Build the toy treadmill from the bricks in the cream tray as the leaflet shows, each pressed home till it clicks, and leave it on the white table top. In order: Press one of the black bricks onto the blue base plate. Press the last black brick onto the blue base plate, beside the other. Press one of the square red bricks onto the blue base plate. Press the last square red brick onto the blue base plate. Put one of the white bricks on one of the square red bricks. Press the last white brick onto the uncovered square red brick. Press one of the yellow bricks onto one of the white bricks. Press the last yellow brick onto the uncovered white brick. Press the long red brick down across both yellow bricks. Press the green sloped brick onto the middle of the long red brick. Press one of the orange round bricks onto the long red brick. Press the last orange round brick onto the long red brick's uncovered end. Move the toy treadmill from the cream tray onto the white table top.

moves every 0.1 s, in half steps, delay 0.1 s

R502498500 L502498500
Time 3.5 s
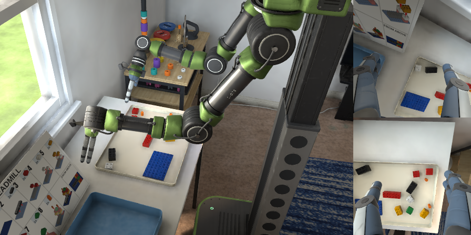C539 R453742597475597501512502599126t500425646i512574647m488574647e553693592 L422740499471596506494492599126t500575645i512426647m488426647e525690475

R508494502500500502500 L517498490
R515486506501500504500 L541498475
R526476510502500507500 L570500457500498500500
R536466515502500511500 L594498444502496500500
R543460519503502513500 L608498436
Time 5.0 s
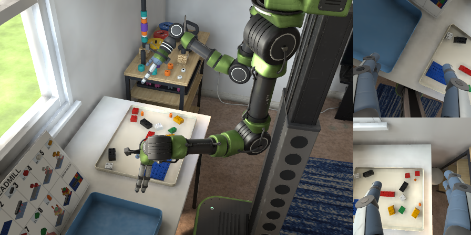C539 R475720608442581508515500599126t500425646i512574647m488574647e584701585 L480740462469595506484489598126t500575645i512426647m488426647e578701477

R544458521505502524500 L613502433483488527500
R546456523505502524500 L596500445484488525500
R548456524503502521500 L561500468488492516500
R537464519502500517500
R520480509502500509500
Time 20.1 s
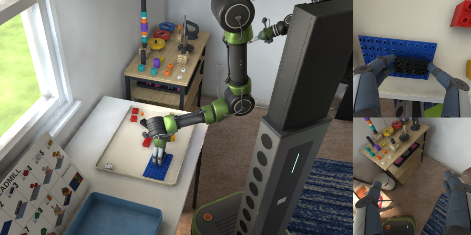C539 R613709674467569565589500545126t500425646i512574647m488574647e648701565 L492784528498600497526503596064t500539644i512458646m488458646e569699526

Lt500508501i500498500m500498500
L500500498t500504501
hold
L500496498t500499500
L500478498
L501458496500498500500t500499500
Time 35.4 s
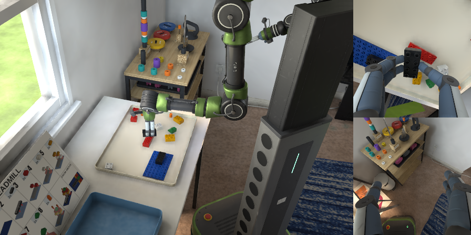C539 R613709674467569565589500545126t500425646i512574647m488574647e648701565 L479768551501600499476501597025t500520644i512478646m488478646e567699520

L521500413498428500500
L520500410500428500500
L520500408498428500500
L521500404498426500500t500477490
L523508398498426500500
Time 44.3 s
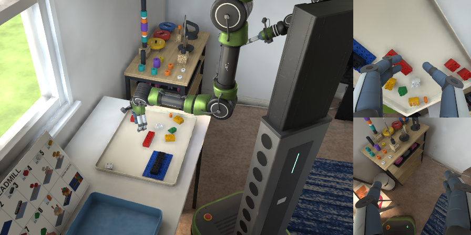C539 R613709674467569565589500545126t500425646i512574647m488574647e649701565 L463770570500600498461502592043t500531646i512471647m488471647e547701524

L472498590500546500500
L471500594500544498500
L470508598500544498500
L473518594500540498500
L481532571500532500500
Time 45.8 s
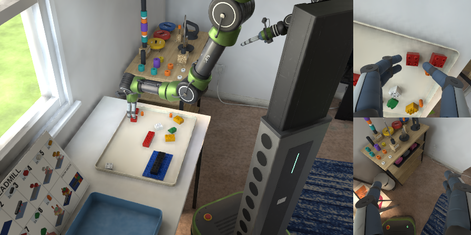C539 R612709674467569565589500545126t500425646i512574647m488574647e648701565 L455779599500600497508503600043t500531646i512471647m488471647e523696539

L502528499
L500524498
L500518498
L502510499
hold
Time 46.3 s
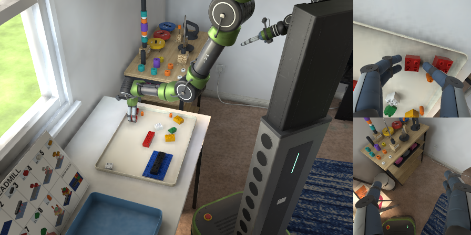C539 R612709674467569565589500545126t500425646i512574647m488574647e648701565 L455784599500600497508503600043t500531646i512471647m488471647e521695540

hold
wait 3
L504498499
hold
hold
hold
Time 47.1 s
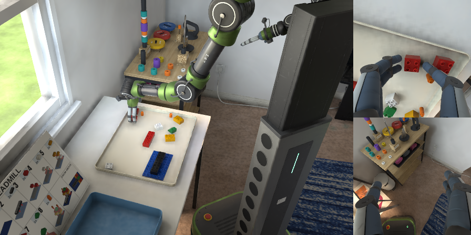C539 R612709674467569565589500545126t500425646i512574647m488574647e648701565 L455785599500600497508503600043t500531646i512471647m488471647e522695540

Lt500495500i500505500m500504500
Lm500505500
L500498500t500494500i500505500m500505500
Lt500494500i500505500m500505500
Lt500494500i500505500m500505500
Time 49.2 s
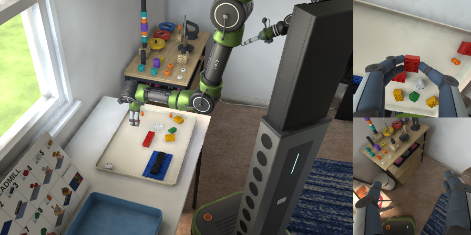C539 R613709674467569565589500545126t500425646i512574647m488574647e648701565 L462774573499600498513502599025t500520644i512478647m488478646e540701526

L534500378499510498500
L534500377499510498500
L532500376498510500500
L532500376498508500500
L532500376498508500500
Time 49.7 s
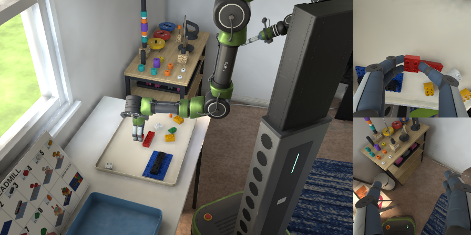C539 R613709674467569565589500545126t500425646i512574647m488574647e648701565 L469774547500600498520502598025t500520644i512478647m488478646e551701523

L532500376498508500500
L532502376498508500500
L531506380498506500500
L527516397498504500500t500475489m500523491
L522524419498504500500
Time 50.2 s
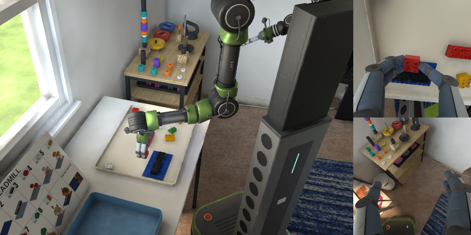C539 R613709674467569565589500545126t500425646i512574647m488574647e648701565 L475774520499600498525502597025t500520644i512478647m488478646e553701524

L512530449
L505530472
hold
L501510496
hold
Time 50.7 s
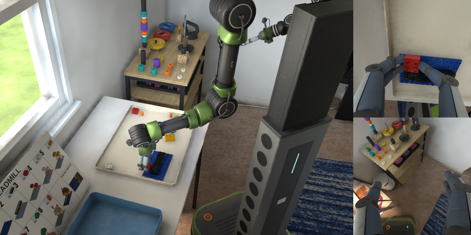C539 R612709674467569565589500545126t500425646i512574647m488574647e649701565 L477780512500600498527503596025t500520644i512478647m488478646e551701524

hold
hold
L506502499498500501500
L511504498495500503500
L511506498495500503500
L509506498495500503500
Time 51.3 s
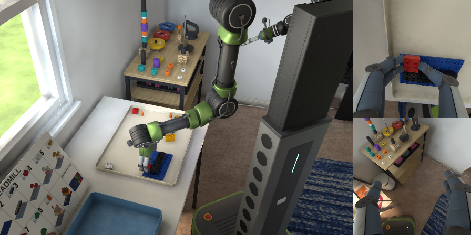C539 R612709674467569565589500545126t500425646i512574647m488574647e649701565 L479781511499600495527505596025t500520644i512478647m488478646e553701524

L506506499
L504508499
L500510498
L500514498
L500516498
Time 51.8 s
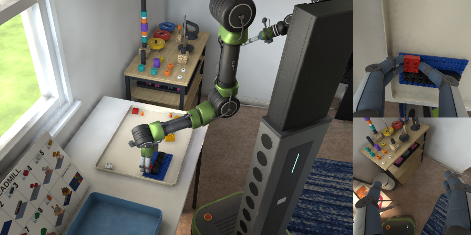C539 R613709674467569565589500545126t500425646i512574647m488574647e649701565 L479783511498600494527506596025t500520644i512478647m488478646e554701524

L500520498
L500522498
L500524498t500476490i500523490
Lt500475488i500522491m500522492
L500522498
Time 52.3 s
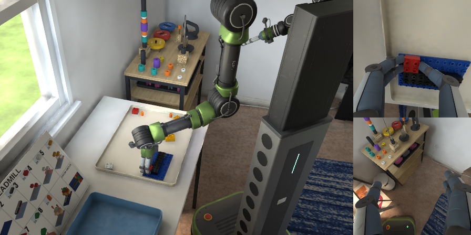C539 R613710674467569565589500545126t500425646i512574647m488574647e649701565 L479784511497600494527506596025t500520644i512478646m488478646e553701524

L500512498
L500500498
L500498498
hold
hold
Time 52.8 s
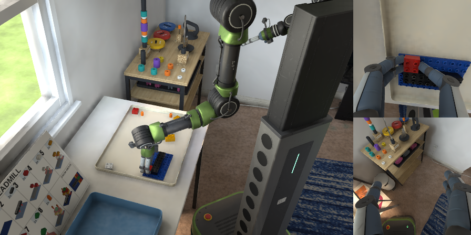C539 R612709674467569565589500545126t500425646i512574647m488574647e648701565 L479784511498600494527507596025t500520643i512478646m488478646e554701524

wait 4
L500502498
hold
hold
Lt500481493i500517495m500516495
Lt500493498i500506499m500506499
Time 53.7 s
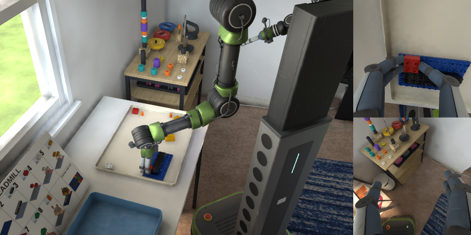C539 R613709674467569565589500545126t500425646i512574647m488574647e649701565 L479783511498600494527507596028t500522644i512477646m488476647e553701524

Lt500501500i500499500m500499500
Lt500502500i500498500m500498500
Lt500503500i500497500m500497500
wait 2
Lt500502500
L500498500
L502484500t500502501
L501468506
L494460534t500502501i500499500m500499500
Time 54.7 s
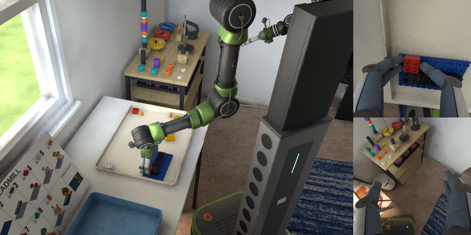C539 R612709674467569565589500545126t500425646i512574647m488574647e649701565 L479782511498600494527506596034t500525644i512474646m488474647e554701525

L484464568502498500500t500503501m500498500
L478476600i500498500
L474488617502498500500
L472496625502498500500t500502501
L469498626502496500500
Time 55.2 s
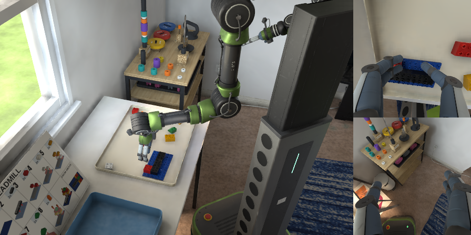C539 R613709674467569565589500545126t500425646i512574647m488574647e649701565 L475777529498600494526507596038t500528645i512472646m488472647e555701523

L471500629
L471500629504496499500
L471500629
L471500629504496499500
L471500627
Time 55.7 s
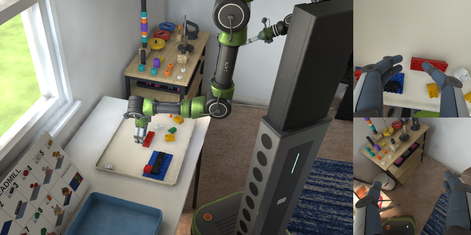C539 R613709674467569565589500545126t500425646i512574647m488574647e649701565 L468777557499600494523506597040t500529646i512472646m488472647e546701524

L471500627504496501500
L471500627
L471498629504496501500
L469498628
L471498627504496499500
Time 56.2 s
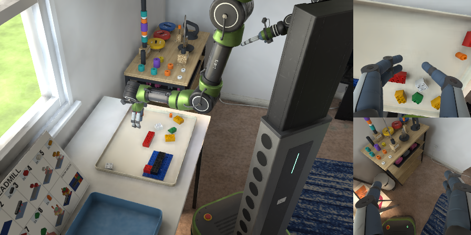C539 R613709674467569565589500545126t500425646i512574647m488574647e648701565 L462777586499600496521505598040t500529646i512472646m488472647e531699533

L472498623
L474498617
L478498598
L484498574
L492498541
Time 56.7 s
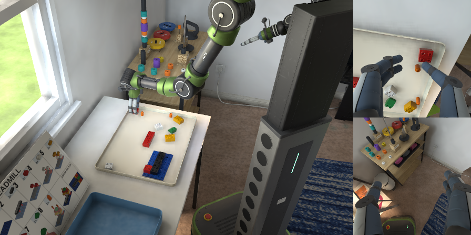C539 R612709674467569565589500545126t500425646i512574647m488574647e648701565 L456777611500600497519503598040t500529646i512472646m488472647e517692547

L498496518
hold
hold
hold
L502512499500498500500
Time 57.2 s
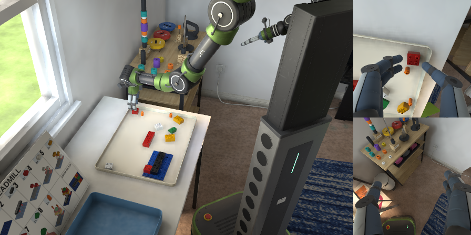C539 R613709674467569565589500545126t500425646i512574647m488574647e648701565 L455777615500600497519503598040t500529646i512472646m488472647e516691549

L502526499
L502532499
L502530499
L502524499
L502516499
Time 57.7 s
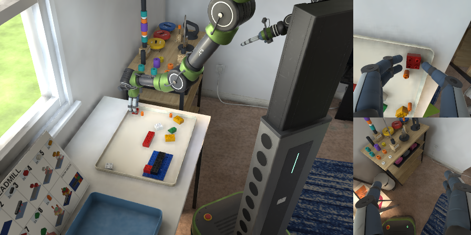C539 R612709674467569565589500545126t500425646i512574647m488574647e648701565 L455783615500600497518503598040t500529646i512472646m488472647e514690551

L500508498
hold
L502500499
hold
hold
hold
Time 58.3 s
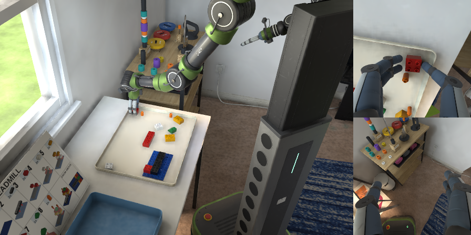C539 R612709674467569565589500545126t500425646i512574647m488574647e648701565 L455785615500600497518503598040t500529646i512472646m488472647e513689551

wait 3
Lt500494500i500505500m500505500
hold
Lt500494500m500505500
Lt500494500i500505500m500505500
Lt500499500i500505500m500505500
Lt500498499i500501500m500501500
Lt500488495i500508497m500508497
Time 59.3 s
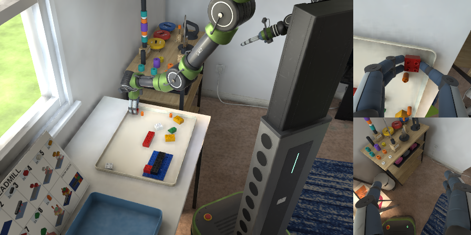C539 R613709674467569565589500545126t500425646i512574647m488574647e648701565 L455784615500600497518503598029t500524646i512478647m488478647e513689551

Lt500477490i500514494m500515494
Lt500472487i500521492m500521492
Lm500521492
L502486499
L502470499t500475489
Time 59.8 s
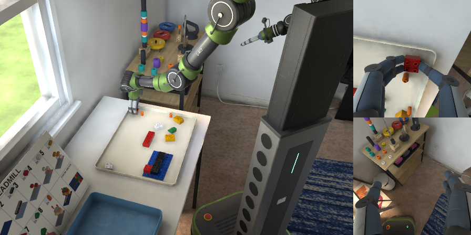C539 R612709674467569565589500545126t500425646i512574647m488574647e648701565 L455784615500600497518503598025t500520644i512478646m488478646e513689551

L505450487
L512432468
L526434436502502500500
L537450406
L544472385500502500500
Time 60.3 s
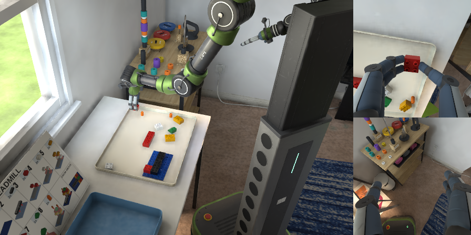C539 R612709674467569565589500545126t500425646i512574647m488574647e648701565 L458773609499600498519502598025t500520644i512478646m488478646e524696541

L546486377
L547496375498502500500
L547498375498504500500
L549500376
L549500376500504500500
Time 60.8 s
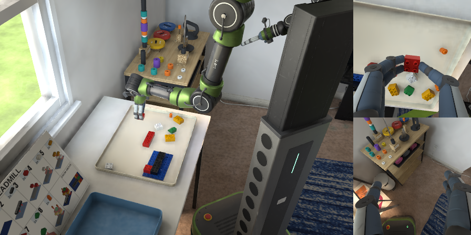C539 R613709674467569565589500545126t500425646i512574647m488574647e648701565 L468771582499600498521502598025t500520644i512478646m488478646e542701526

L549500374
L547500374498504500500
L547500375
L547500375498504500500
L547500375
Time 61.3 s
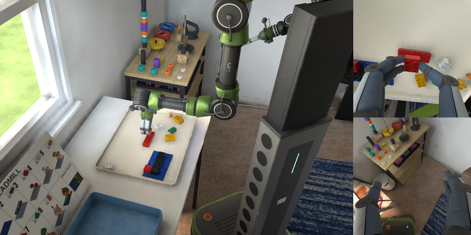C539 R613709674467569565589500545126t500425646i512574647m488574647e649701565 L478771555499600498523502597025t500520644i512478646m488478646e559701521

L547500374
L547500375498502500500
L547500375498504500500
L547504375
L547508374t500476490i500521492m500522491
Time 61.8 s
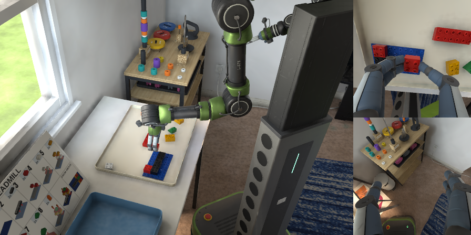C539 R613709674467569565589500545126t500425646i512574647m488574647e649701565 L488771528499600499525502597025t500520644i512478646m488478646e568699527

L542520387
L534534410497502497500
L521544437
L512544466
L504532484
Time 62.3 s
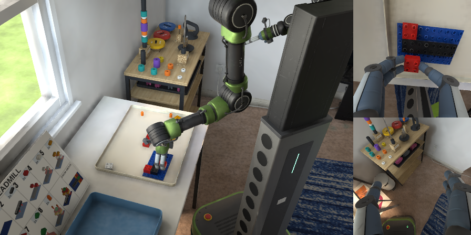C539 R613709674467569565589500545126t500425646i512574647m488574647e649701565 L496777508500600498526502596025t500521644i512478646m488478646e564700531

hold
L500506498
hold
hold
hold
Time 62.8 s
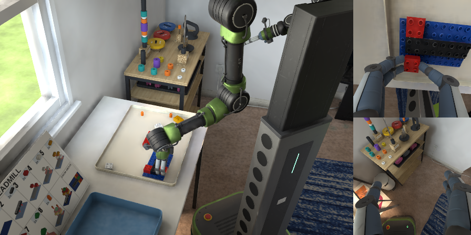C539 R613709674467569565589500545126t500425646i512574647m488574647e649701565 L496780507500600497527503596025t500521644i512478646m488478646e564700531

hold
L500500498
L499500498
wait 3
L498504501498500501500
L493506502495502503500
L493508502495502503500
L496508501
L498508500498500501500
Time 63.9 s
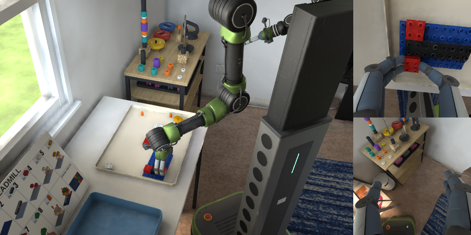C539 R613709674467569565589500545126t500425646i512574647m488574647e649701565 L494781507499600495527505596025t500521644i512478646m488478646e564700530

L500508498
L500510498
L500514498
L500516498
L500520498
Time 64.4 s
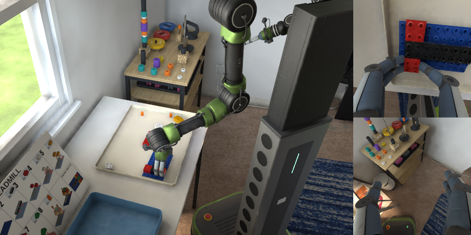C539 R613709674467569565589500545126t500425646i512574647m488574647e648701565 L494783507498600494527506596025t500521644i512478646m488478646e564700530

L500522498
L500524498
Lt500475489i500520493m500521493
L500522498
L500512498
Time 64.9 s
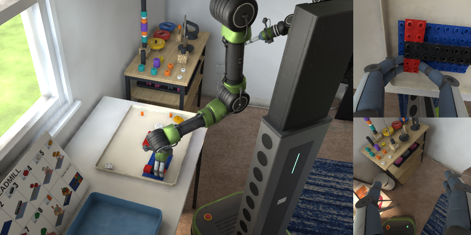C539 R613710674467569565589500545126t500425646i512574647m488574647e648701565 L494784507498600494527506596025t500520643i512478646m488478646e563700530

L500502498
L500500498
hold
hold
hold
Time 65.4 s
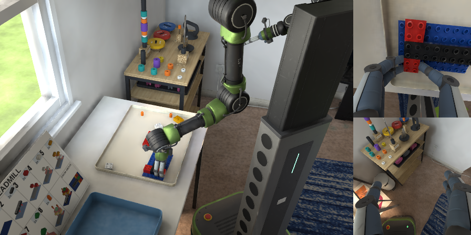C539 R613709674467569565589500545126t500425646i512574647m488574647e648701565 L494783507498600494527506596025t500520644i512478646m488478646e564700530

Lt500481492i500516495m500516495
Lt500493498i500505499m500506499
Lt500501500i500499500m500499500
Lt500502500i500498500m500498500
Lt500503500i500497500m500497500
hold
Li500498500m500498500
Lt500502500i500499500
L500498498t500503501
L500484498
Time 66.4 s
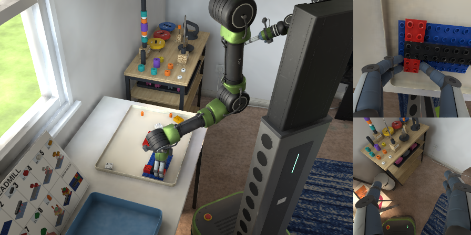C539 R613709674467569565589500545126t500425646i512574647m488574647e649701565 L494783507498600494527506596033t500524644i512474646m488473646e564700530

L499468504
L499460531500506500500t500502500
L495464563502514500500t500502500i500499500m500499500
L493476595502524499500t500502501
L491486613502532499500t500502501
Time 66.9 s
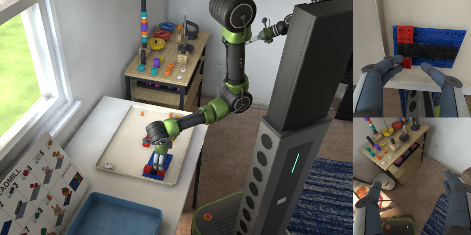C539 R613709674467569565589500545126t500425646i512574647m488574647e649701565 L493777516498600494534506594037t500527645i512473646m488473646e568699529

L491496621502536499500
L491500623502540499500
L489500623504542499500
L489500621504544499500
L489500621504544499500
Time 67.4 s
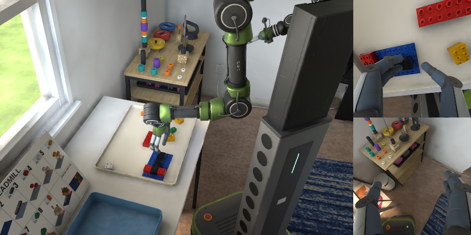C539 R613709674467569565589500545126t500425646i512574647m488574647e649701565 L491776543498600496560505580039t500528645i512473646m488473646e565700521

L491500621504544499500
L489498623504542499500
L489498623504542499500
L489500621502538499500
L491502615502532499500
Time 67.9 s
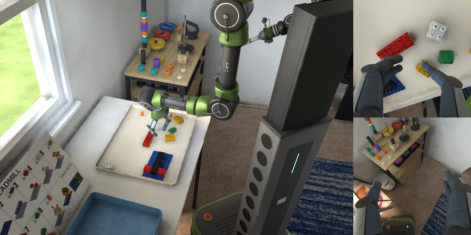C539 R613709674467569565589500545126t500425646i512574647m488574647e649701565 L489776570497600498582504557039t500528645i512473646m488473646e551701522

L492504595502522499500
L495504571502516499500
L498504541
hold
hold
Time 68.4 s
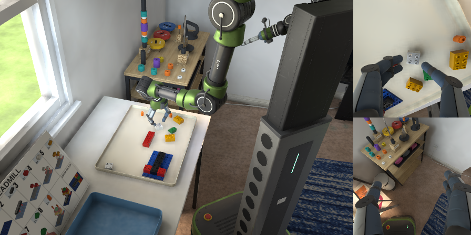C539 R613709674467569565589500545126t500425646i512574647m488574647e648701565 L488777585498600498588503547039t500528645i512473646m488473646e542701528

L500498498502500500500
hold
L500500498t500503500i500498500m500498500
L500512500
L502524500t500502500
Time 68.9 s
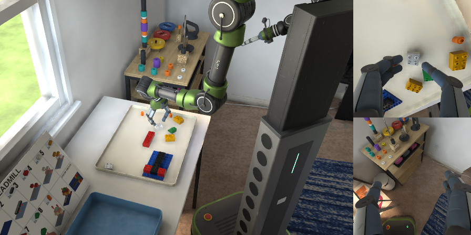C539 R613709674467569565589500545126t500425646i512574647m488574647e648701565 L488778585498600499588502547042t500530645i512472646m488471646e542701528

L502532499
L502530499i500499500
L500524498
L500518498
L500510498
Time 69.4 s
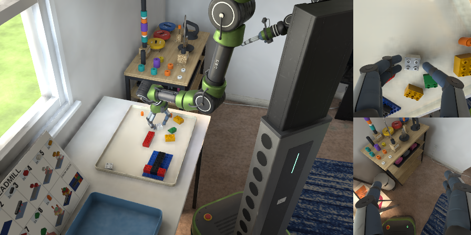C539 R613709674467569565589500545126t500425646i512574647m488574647e648701565 L488784585498600499588502547043t500531645i512470646m488471646e540700529

hold
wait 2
Lt500495500i500504500m500505500
L500500500
Lt500495500i500504500
Lt500495500i500504500m500505500
